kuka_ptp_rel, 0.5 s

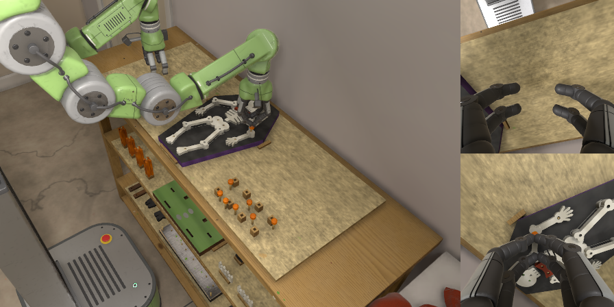R joints 4 24 25 56 131 137 -20, 594 -217 82, -4 5 -100, -82 57 6, 0, tips 18 -10 146, 18 2 144, -18 6 147, -18 -6 147. L joints -9 -8 47 77 112 156 14, 478 139 102, 1 0 -100, 29 96 1, 50, tips 19 33 132, 18 -33 132, -18 -33 132, -18 33 132. Torso joints 790. Base. Camera -20 -911 893, 42 55 -72, 80 -60 2

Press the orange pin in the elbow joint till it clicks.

R: PTP_REL {A1 0.04, A2 0.52, A3 -2.48, A4 -0.14, A5 2.50, A6 -3.66, A7 2.38}
R: SET_thumb({thumb_x 0.0, thumb_y 1.4, thumb_z 0.2})
R: SET_index({index_x 0.0, index_y -0.6, index_z 0.8})
R: SET_middle({middle_x 0.0, middle_y -1.5, middle_z -0.6})
R: SET_ring({ring_x 0.0, ring_y 0.5, ring_z -0.6})
L: PTP_REL {A1 0.01, A2 0.25, A3 -0.10, A4 -0.21, A5 0.03, A6 -0.03, A7 0.02}
L: GRIP(49.6)
